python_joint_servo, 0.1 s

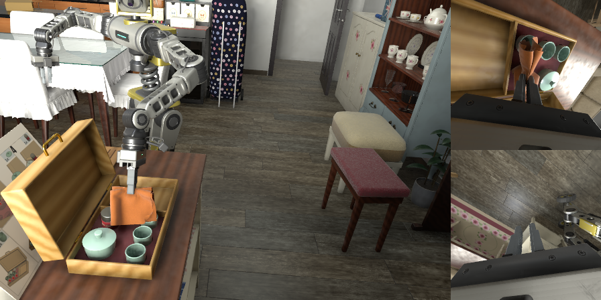R joints 102 81 -111 125 -98 77 -45, 352 -330 182, 10 0 -100, -100 0 -10, 16. L joints 74 79 -92 70 -104 52 -47, 450 638 128, 30 29 -91, 65 64 42, 5. Torso joints 475. Base. Camera 828 1392 726, -62 -62 -48, -73 68 6
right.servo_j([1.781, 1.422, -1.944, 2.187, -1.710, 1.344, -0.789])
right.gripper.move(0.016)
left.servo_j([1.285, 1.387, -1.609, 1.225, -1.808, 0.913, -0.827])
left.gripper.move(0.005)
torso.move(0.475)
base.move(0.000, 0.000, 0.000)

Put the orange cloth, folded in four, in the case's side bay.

left.servo_j([1.232, 1.451, -1.642, 1.384, -1.940, 0.832, -0.646])
left.gripper.move(0.000)
